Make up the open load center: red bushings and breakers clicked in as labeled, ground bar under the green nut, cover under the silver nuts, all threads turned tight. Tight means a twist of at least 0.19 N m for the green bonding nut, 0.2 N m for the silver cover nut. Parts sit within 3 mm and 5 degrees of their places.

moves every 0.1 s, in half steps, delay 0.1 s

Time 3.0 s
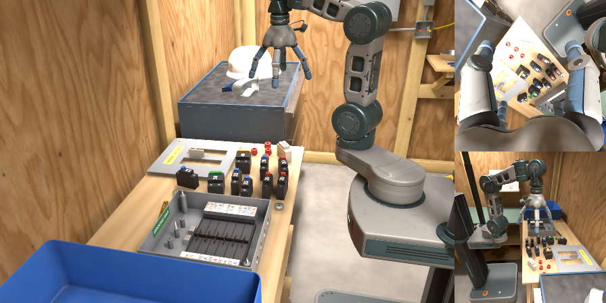C528 R535591548500600500474500403160t500407658i593500658m500593658r407500658e586546501

hold
R497510488
R492524468
R484542441
R478560419
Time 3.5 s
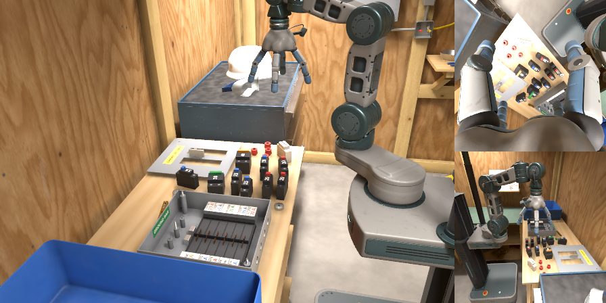C528 R534594543500600500474500403160t500407658i593500658m500593658r407500658e587546499

R475572407e532506474
R473576404e529506484
R473574402
R473574398
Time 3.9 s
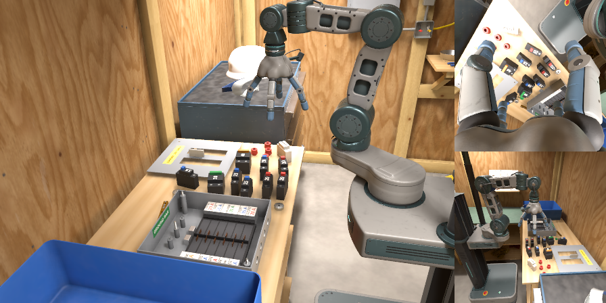C528 R528610524500600500474500404160t500407658i593500658m500593658r407500658e593547493

R473576400
R473578402
R473574404
R475570407
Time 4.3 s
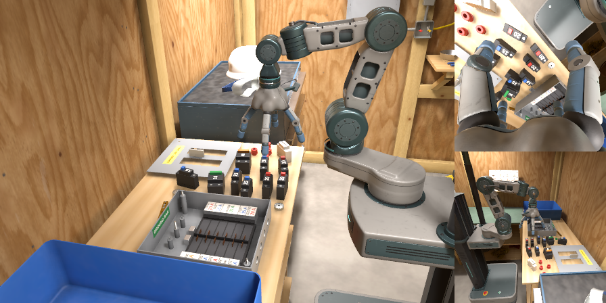C528 R522627502500600501474501404160t500407658i593500658m500593658r407500658e593548490

R481556425
R484540447
R490522469
hold
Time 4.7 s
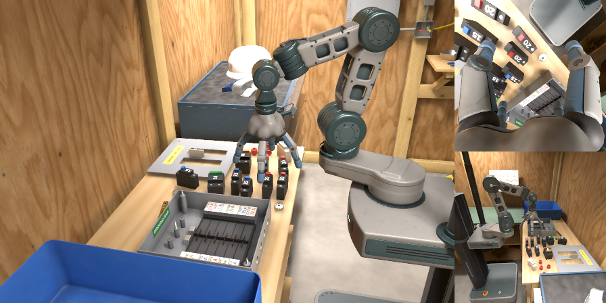C528 R518638487500600501474501403160t500407658i593500658m500593658r407500658e586547488

hold
R500500502
hold
B497500500
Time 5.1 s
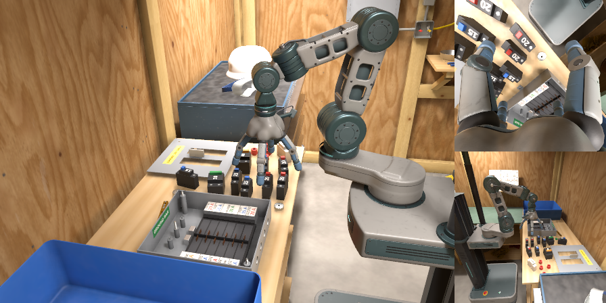C528 R518639487500600500474500403160t500407658i593500658m500593658r407500658e585547488

B488500500
B476500500
B465500500
B456500500
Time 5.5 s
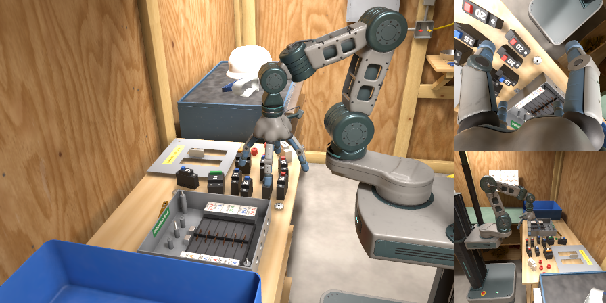C528 R525639485500600500474500403160t500407658i593500658m500593658r407500658e590547487

B448500500
B442500500
B438500500
B437500500
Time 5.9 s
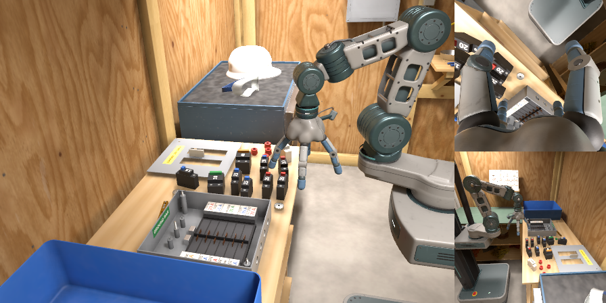C528 R548639479500600500474500403160t500407658i593500658m500593658r407500658e612547481

B438500499
B440500499
B445500500
B452500500
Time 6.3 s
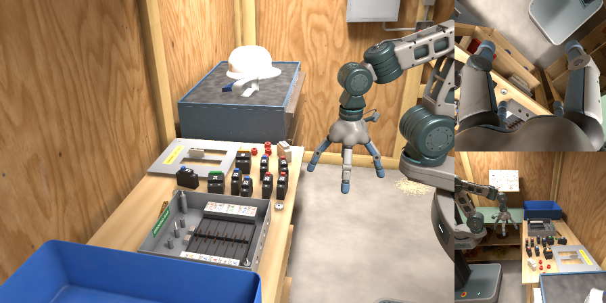C528 R575638471500600500474500404160t500407658i593500658m500593658r407500658e639547474

B461500500
B471500500
B483500500
B494500499
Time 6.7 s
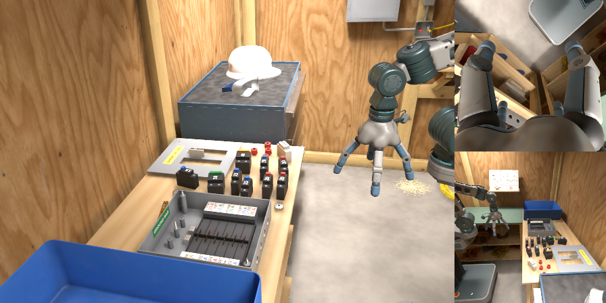C528 R590638467500600500474500404160t500407658i593500658m500593658r407500658e657547469

B500500494
B501500485
B500500475
B500500465
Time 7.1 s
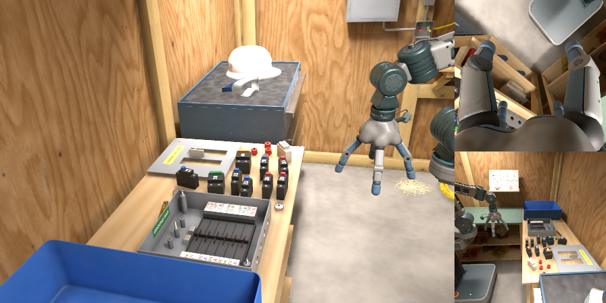C528 R591639470500600500471500404160t500407658i593500658m500593658r407500658e658547469

R500500502 B500500457
B500500449
B500500442
B500500436
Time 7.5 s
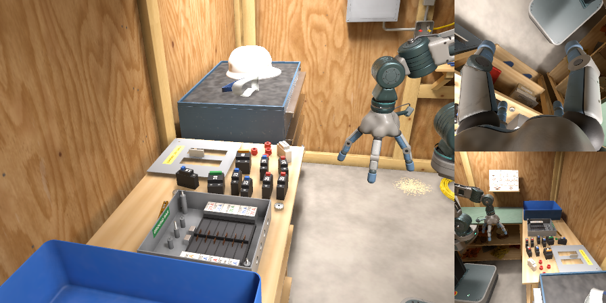C528 R597639484500600500458500409160t500407658i593500658m500593658r407500658e662547473

B500500431
B500500427
R502500502 B500500423
B500500421
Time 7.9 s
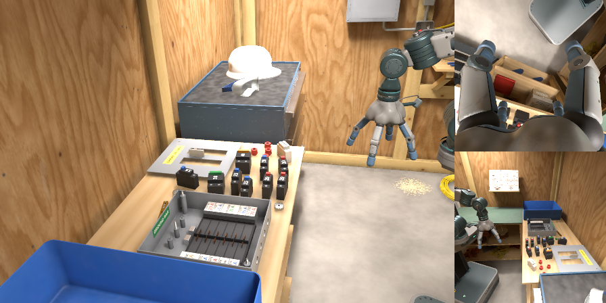C528 R608639504500600500439500421160t500407658i593500658m500593658r407500658e670547479

B500500420
B500500421
B500500423
B500500427
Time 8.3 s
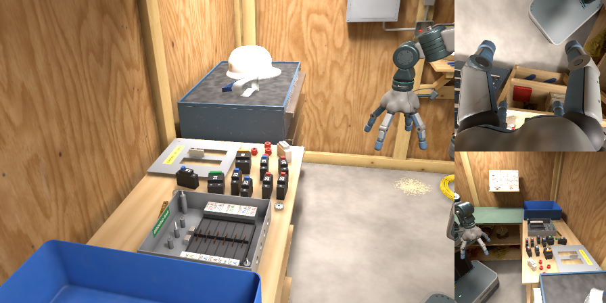C528 R627639522500600500422500438160t500407658i593500658m500593658r407500658e680547483

B500500431
B500500436
B500500442
B500500449
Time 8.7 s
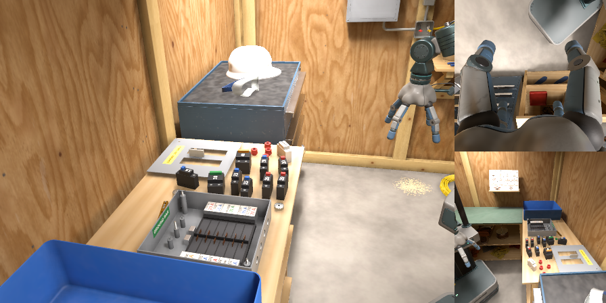C528 R645639534500600500410500456160t500407658i593500658m500593658r407500658e690547484

R498500498 B500500458
B500500467
B500500476
B500500484
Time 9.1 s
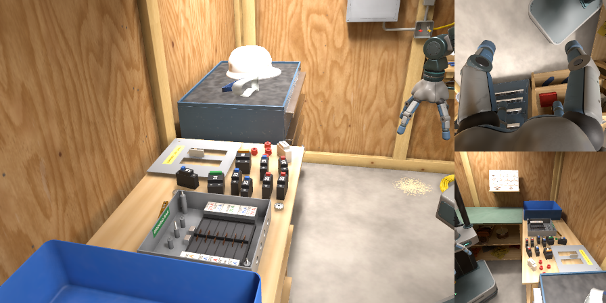C528 R657639538500600500406500467160t500407658i593500658m500593658r407500658e696547484

R498500500
B503500504
B508500514
B513500524
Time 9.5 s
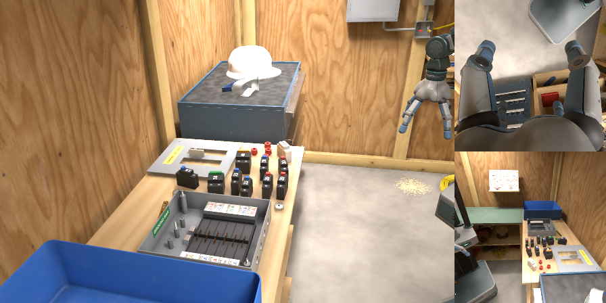C528 R658638539500600500405500468160t500407658i593500658m500593658r407500658e697547484

B518500532
B524501540
R498500500 B529501547
B533502554
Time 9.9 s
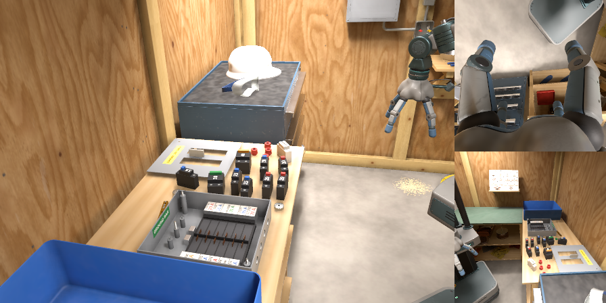C528 R644639544500600500409500458160t500407658i593500658m500593658r407500658e690547492

B537502560
B540502565
R498500500 B543503569
B545503574
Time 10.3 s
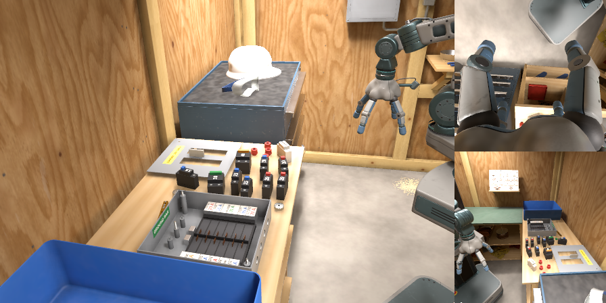C528 R618639548500600500419500442160t500407658i593500658m500593658r407500658e674547505

B547503576
B549504577
B549504580
B549504578
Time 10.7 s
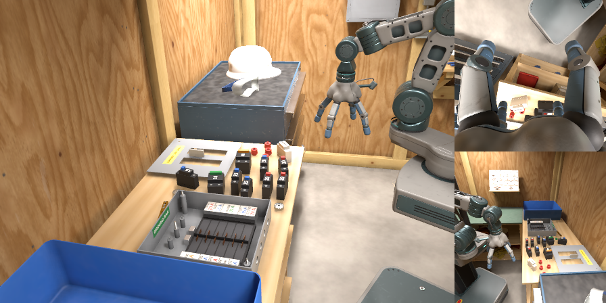C528 R585638547500600500435500424160t500407658i593500658m500593658r407500658e650547519

B548504576
B547504575
B545503571
B542503566
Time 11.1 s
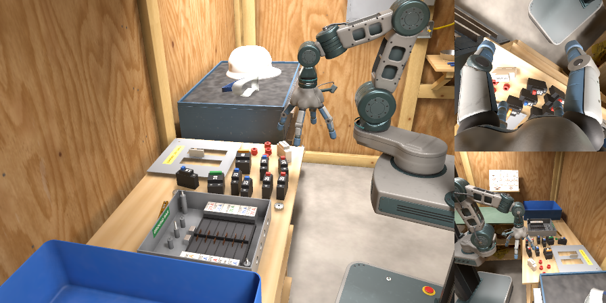C528 R553639537500600500456500410160t500407658i593500658m500593658r407500658e623547526

B539503563
B536503558
B532502549
B527502541
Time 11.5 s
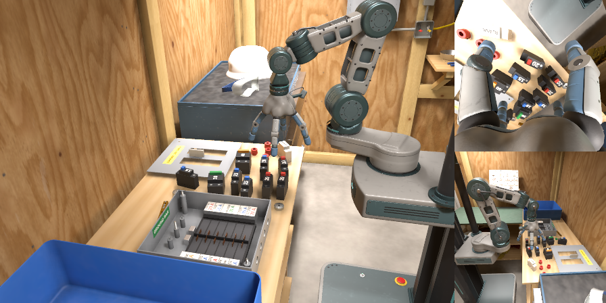C528 R530639525500600500474500403160t500407658i593500658m500593658r407500658e600547526

B522501534
B517501527
R500500502 B512501519
B506501512
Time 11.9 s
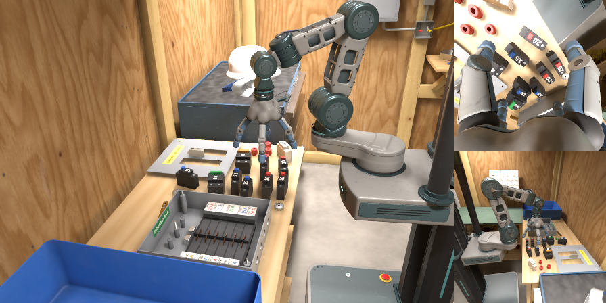C528 R519639517500600500483500401160t500407658i593500658m500593658r407500658e587547525

R502498502
hold
hold
hold
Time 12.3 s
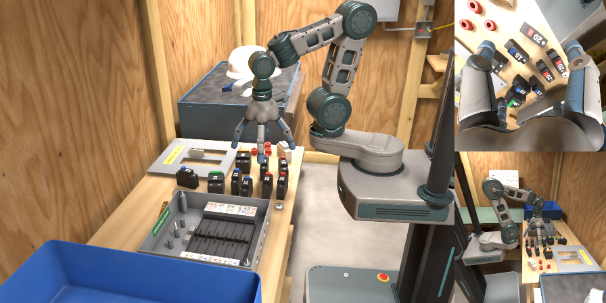C528 R518638516500600500484500401160t500407658i593500658m500593658r407500658e585547525

hold
hold
hold
R499502514502510500500t500504500i496500500m500496500r504500500 B500500500
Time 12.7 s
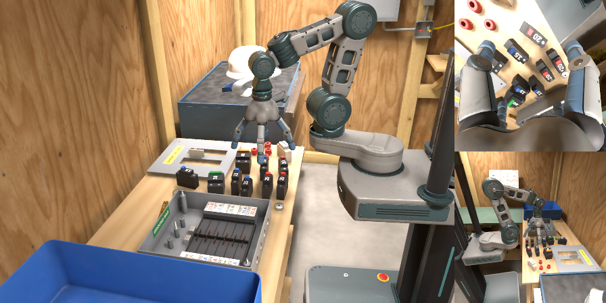C528 R518638516500600500485500401160t500407658i593500658m500593658r407500658e585547525

R496506528504520498500t500507503i489500504m500489504r511500504
R496508534506522498500t500504500i496500500m500496500r504500500
R496508534506522498500t500509499i491500499m500492499r508500499
R496506534506524498500t500508498i493500498m500493498r507500498
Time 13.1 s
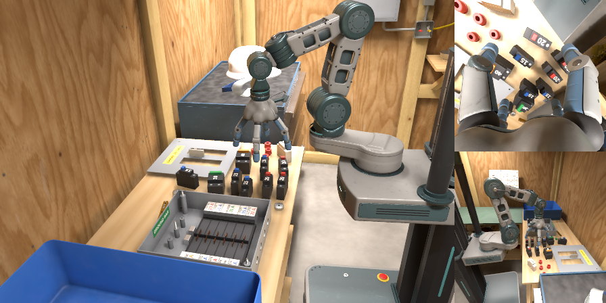C528 R517640522502600503472503404155t500412659i586500659m500586659r414500659e583547524

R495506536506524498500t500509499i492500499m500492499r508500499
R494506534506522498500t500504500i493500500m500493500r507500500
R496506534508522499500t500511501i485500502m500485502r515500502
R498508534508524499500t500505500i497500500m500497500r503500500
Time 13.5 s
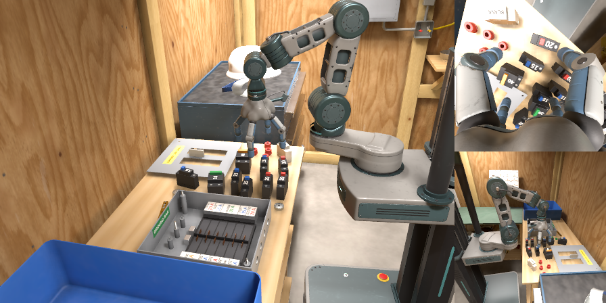C528 R516641529504600506455508411136t500422658i577500658m500578658r422500658e580546524

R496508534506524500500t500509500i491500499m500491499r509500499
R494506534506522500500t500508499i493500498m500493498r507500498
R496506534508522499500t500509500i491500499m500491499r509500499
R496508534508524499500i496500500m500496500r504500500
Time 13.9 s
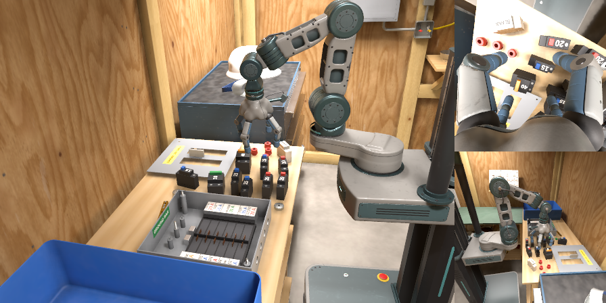C528 R516643537506599510441512420114t500433658i567500658m500567658r433500658e576546524

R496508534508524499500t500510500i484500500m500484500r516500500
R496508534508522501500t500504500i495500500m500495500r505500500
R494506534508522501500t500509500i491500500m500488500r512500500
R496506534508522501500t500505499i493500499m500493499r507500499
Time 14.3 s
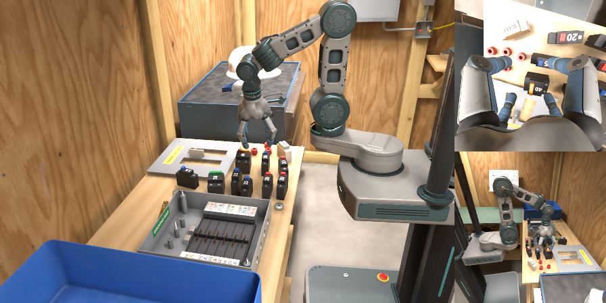C528 R515644545508599514428516433096t500442658i557500658m500557658r443500658e572546525

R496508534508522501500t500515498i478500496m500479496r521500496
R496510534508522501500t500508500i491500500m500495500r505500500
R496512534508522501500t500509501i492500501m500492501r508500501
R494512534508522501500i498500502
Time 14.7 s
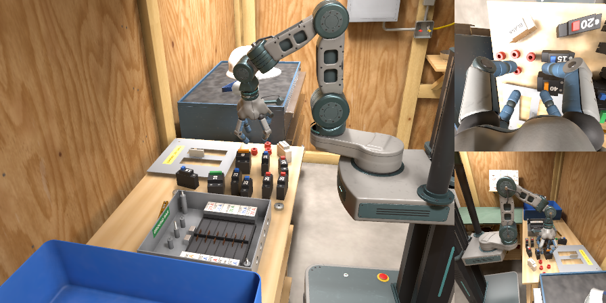C528 R514646552511598518417519447071t500454657i543500656m500544656r456500656e568546525

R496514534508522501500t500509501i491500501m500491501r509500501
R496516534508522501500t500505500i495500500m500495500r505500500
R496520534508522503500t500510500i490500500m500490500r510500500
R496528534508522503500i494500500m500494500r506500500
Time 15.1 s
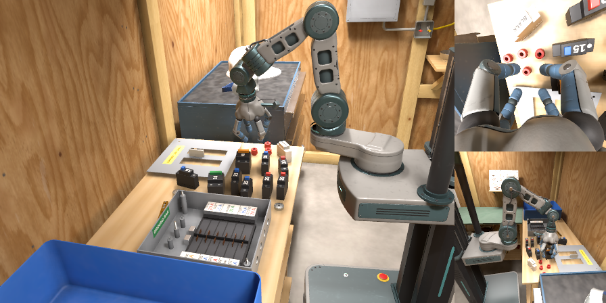C528 R514650560513597522409521463058t500461658i537500658m500538658r462500658e562546527

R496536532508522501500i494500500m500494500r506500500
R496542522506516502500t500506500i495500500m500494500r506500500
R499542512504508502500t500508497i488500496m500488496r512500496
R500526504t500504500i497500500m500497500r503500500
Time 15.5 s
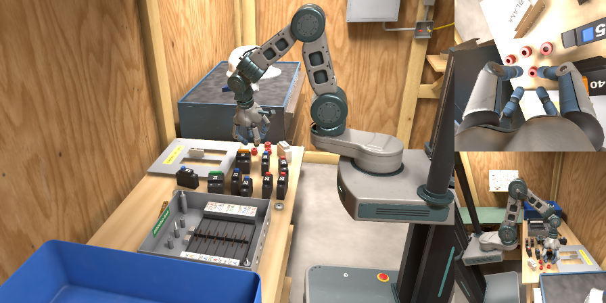C528 R513658566515596525405521477042t500469658i530500658m500530658r470500658e554548530

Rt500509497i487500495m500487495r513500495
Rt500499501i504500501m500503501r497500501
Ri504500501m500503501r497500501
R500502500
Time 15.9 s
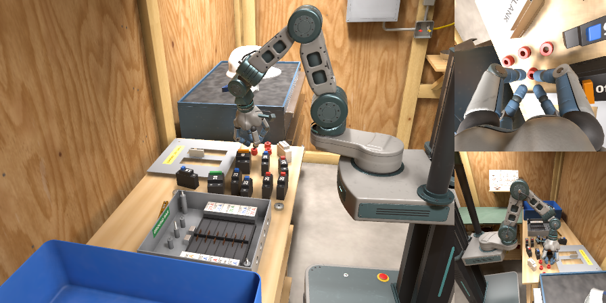C528 R513660566515596525405521477028t500475656i523500655m500523655r477500655e551549530

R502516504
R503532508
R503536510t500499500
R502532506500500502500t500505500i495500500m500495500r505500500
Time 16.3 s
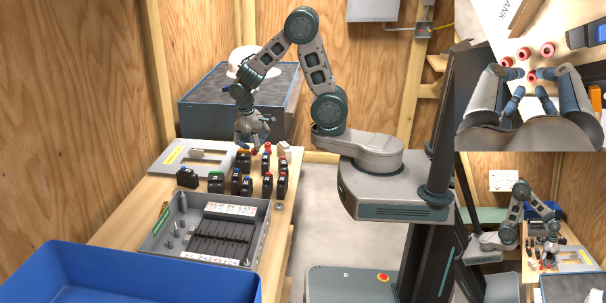C528 R513664567515596525405521477036t500472657i528500657m500528657r472500657e549550532

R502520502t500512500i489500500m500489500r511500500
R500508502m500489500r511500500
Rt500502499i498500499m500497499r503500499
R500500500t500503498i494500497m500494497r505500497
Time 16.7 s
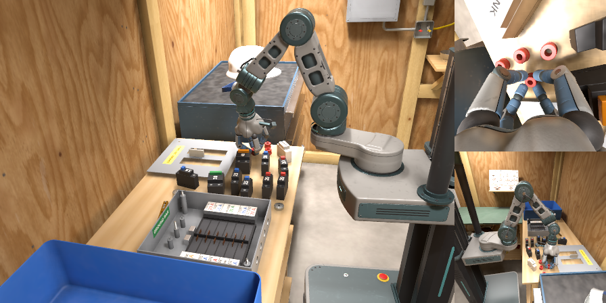C528 R514668568514596525405520477021t500481658i521500658m500521658r480500658e546551533

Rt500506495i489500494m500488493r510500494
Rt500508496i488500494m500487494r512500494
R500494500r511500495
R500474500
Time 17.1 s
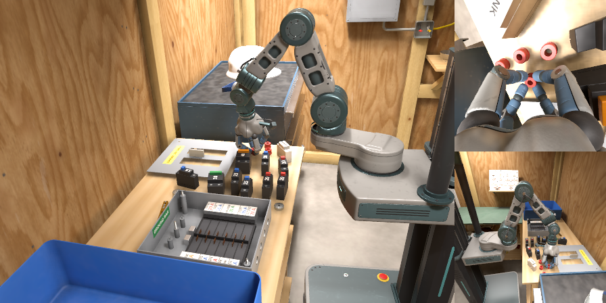C528 R514668568514596525405520477020t500481656i520500656m500520657r481500656e546551533

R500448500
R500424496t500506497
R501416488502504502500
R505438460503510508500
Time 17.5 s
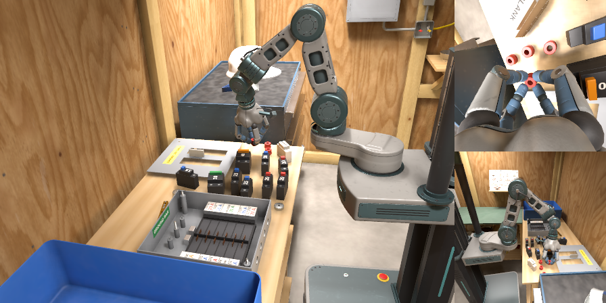C528 R514655568514596525404520478020t500481656i520500656m500520657r481500656e554548531

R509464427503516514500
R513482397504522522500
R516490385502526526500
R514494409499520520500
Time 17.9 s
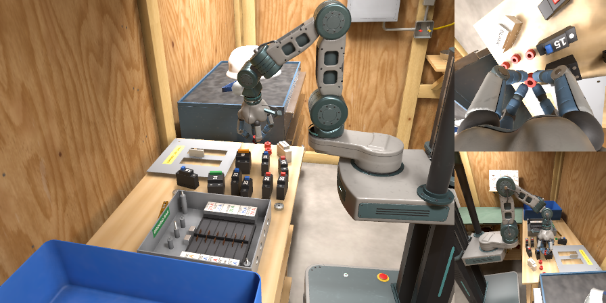C528 R515648550504596527401507491020t500481656i520500656m500520657r481500656e568546521

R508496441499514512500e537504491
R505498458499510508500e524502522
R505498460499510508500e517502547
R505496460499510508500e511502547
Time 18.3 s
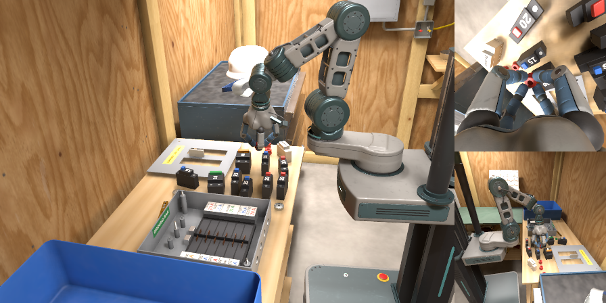C528 R517647537497596527400497501020t500481656i520500656m500520657r481500656e578546519

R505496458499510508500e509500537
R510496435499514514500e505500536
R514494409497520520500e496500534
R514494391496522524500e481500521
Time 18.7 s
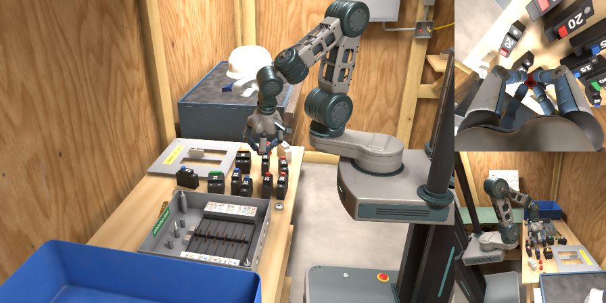C528 R518646525491596528402487511020t500481656i520500656m500520657r481500656e580547528

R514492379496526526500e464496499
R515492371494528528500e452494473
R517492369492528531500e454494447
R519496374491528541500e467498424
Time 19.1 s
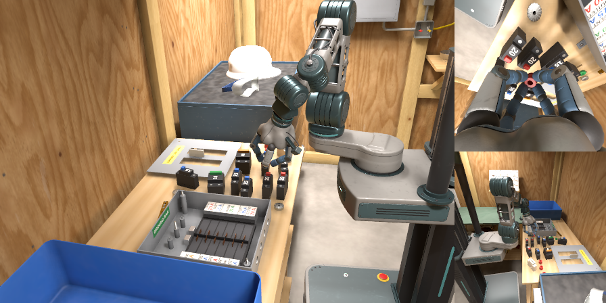C528 R521644498476593528410468531020t500481656i520500656m500520657r481500656e573546528

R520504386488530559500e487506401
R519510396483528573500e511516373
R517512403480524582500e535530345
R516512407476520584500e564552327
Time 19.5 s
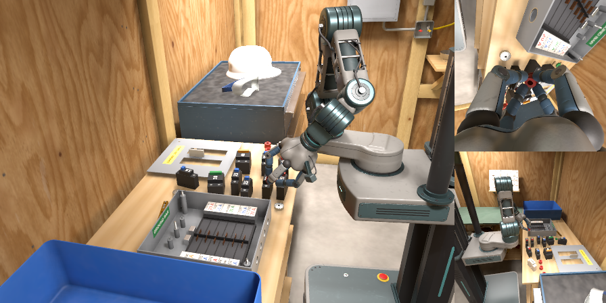C528 R524645475443576529442437551020t500481656i520500656m500520657r481500656e570547506

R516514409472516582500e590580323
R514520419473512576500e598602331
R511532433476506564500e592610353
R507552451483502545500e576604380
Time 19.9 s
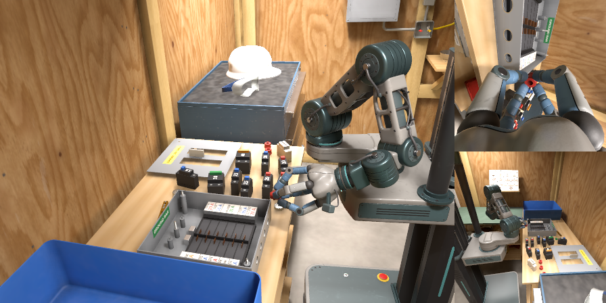C528 R526648456411538527490428569020t500481656i520500656m500520657r481500656e586563469

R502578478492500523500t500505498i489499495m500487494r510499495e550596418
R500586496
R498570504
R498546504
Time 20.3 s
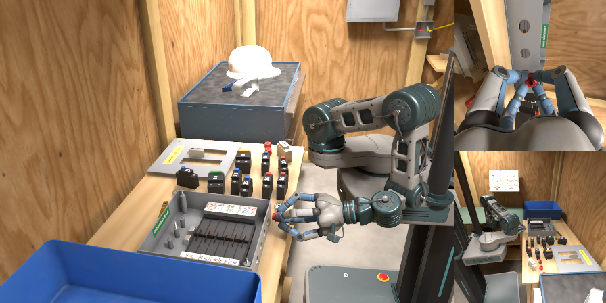C528 R526663451406524526502431572020t500481656i520500656m500520657r481500656e598585449

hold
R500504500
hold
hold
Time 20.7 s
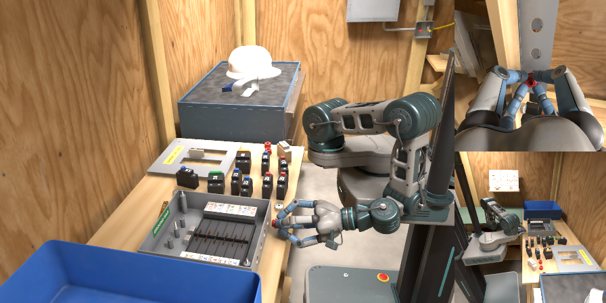C528 R526667451407525525501431573020t500481656i520500656m500520657r481500656e599589448

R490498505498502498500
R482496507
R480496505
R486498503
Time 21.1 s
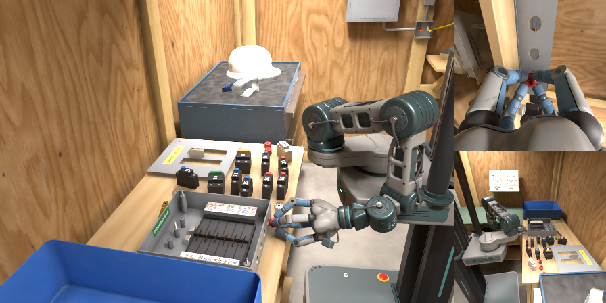C528 R524667452407526526501432573020t500481656i520500656m500520657r481500656e597588448

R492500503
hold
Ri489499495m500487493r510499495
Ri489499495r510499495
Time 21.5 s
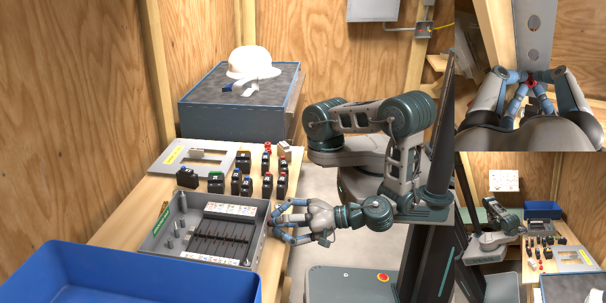C528 R522667452407526526501432573020t500481656i520500656m500520657r481500656e596588448

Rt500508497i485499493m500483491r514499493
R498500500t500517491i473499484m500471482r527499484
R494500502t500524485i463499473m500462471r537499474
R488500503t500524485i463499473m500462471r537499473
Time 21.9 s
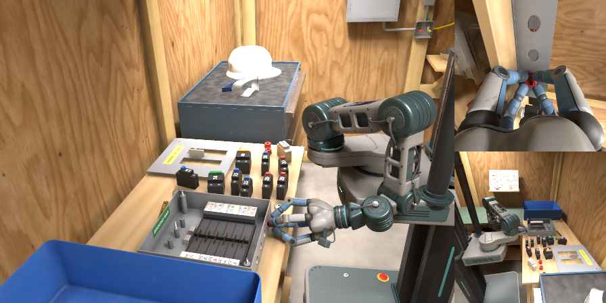C528 R522667452407526526501432573018t500481656i519500656m500519656r482500656e595588448

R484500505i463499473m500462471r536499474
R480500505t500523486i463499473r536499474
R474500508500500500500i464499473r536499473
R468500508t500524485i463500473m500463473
